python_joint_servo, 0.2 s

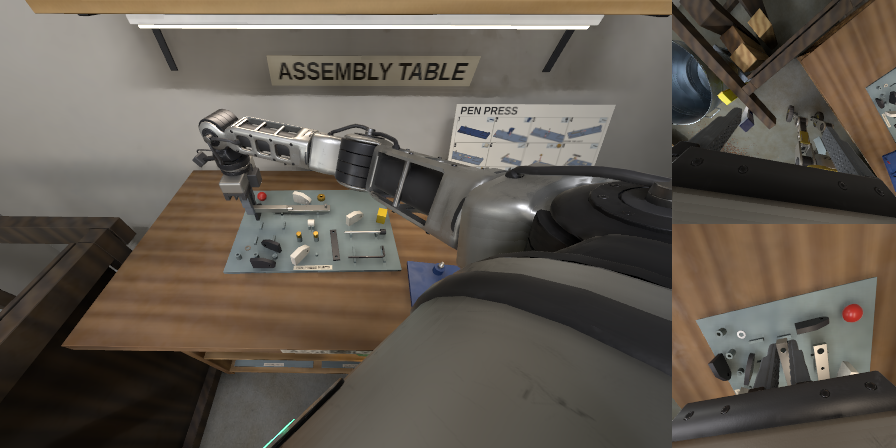R joints 71 15 -67 54 -115 92 -19, 578 -137 935, 0 0 -100, 80 -60 0, 14. L joints -26 134 36 81 128 -97 17, 437 362 1250, 0 0 -100, 0 -100 0, 110. Torso joints 474. Base. Head -38 48. Camera 102 -49 1345, 53 -41 -74, -62 -79 0
right.servo_j([1.234, 0.269, -1.165, 0.938, -2.015, 1.613, -0.334])
right.gripper.move(0.014)
left.servo_j([-0.462, 2.332, 0.633, 1.411, 2.227, -1.693, 0.294])
left.gripper.move(0.110)
torso.move(0.474)
base.move(0.000, 0.000, 0.000)
head.move(-0.665, 0.837)

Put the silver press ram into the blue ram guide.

right.servo_j([1.236, 0.269, -1.165, 0.936, -2.014, 1.615, -0.336])
right.gripper.move(0.000)
left.servo_j([-0.462, 2.334, 0.634, 1.412, 2.228, -1.692, 0.296])
base.move(0.000, 0.000, -0.030)
